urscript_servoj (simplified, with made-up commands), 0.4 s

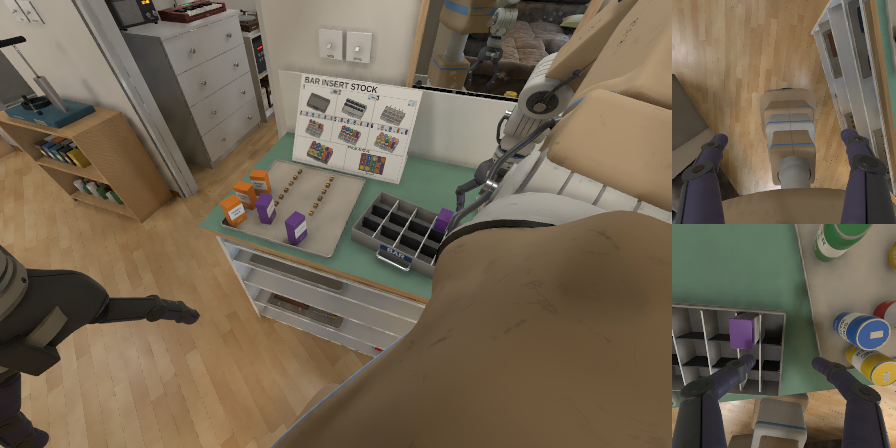R joints 6 127 -73 108 -20 22 -95, 95 -634 141, 0 3 -100, -99 -16 0, 65, tips 0 -41 146, 0 40 146. L joints 123 -3 -87 101 -84 32 -73, 282 25 310, 0 0 -100, 0 -100 0, 126, tips 0 75 146, 0 -74 147. Torso joints 502. Base. Head -50 48. Camera 70 -63 609, 43 -51 -75, -77 -64 0
right: servoj([0.1086, 2.2224, -1.2741, 1.8899, -0.3424, 0.3782, -1.6653])
right: rq_move(124)
right: set_thumb([0.000, -0.041, 0.146])
right: set_index([0.000, 0.040, 0.146])
left: servoj([2.1538, -0.0529, -1.5229, 1.7700, -1.4601, 0.5529, -1.2731])
left: rq_move(0)
left: set_thumb([0.000, 0.075, 0.146])
left: set_index([0.000, -0.074, 0.147])
set_torso([0.502])
set_base([0.000, 0.000, 0.0000])
set_head([-0.8723, 0.8378])

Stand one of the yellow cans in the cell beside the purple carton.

right: servoj([0.2413, 2.2776, -1.7540, 1.8799, -0.1239, 0.4703, -1.9461])
right: rq_move(122)
right: set_thumb([0.000, -0.042, 0.146])
right: set_index([0.000, 0.041, 0.146])
left: servoj([2.1538, -0.0533, -1.5246, 1.7675, -1.4598, 0.5523, -1.2759])
set_base([0.000, 0.000, -0.0001])
